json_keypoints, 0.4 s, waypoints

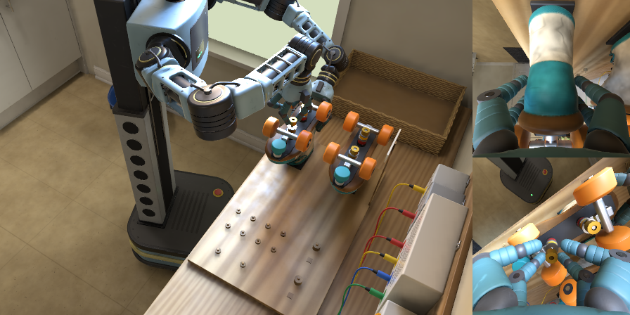R 412 -159 275, -5 7 -100, 80 60 0, 22, tips 19 -19 109, 19 19 109, -19 17 134, -19 -17 133. L 466 -51 155, -28 -77 -57, 94 -34 0, 66, tips 19 41 131, 19 -41 131, -19 -42 131, -19 42 131. Base. Camera 418 -1084 1118, -11 65 -75, 98 19 2
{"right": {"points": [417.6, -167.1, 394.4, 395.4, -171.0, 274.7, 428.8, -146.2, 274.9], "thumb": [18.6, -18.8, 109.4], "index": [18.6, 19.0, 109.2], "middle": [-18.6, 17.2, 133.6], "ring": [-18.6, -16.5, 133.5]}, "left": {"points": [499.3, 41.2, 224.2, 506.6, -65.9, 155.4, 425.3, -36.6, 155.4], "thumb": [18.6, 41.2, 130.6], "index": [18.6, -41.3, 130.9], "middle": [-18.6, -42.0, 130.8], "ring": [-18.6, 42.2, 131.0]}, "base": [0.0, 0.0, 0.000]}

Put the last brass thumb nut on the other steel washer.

{"right": {"points": [417.9, -166.7, 388.1, 395.7, -170.7, 268.4, 429.0, -146.0, 268.6], "thumb": [18.6, -19.1, 108.9], "index": [18.6, 20.2, 109.1], "middle": [-18.6, 11.7, 132.2], "ring": [-18.6, -10.7, 131.6]}, "left": {"points": [499.1, 40.7, 224.2, 499.6, -63.9, 155.4, 432.1, -39.6, 155.3], "thumb": [18.6, 12.5, 124.7], "index": [19.6, 1.7, 117.9], "middle": [-17.6, 1.0, 117.8], "ring": [-16.6, 0.2, 119.0]}, "base": [-0.3, -0.5, 0.000]}
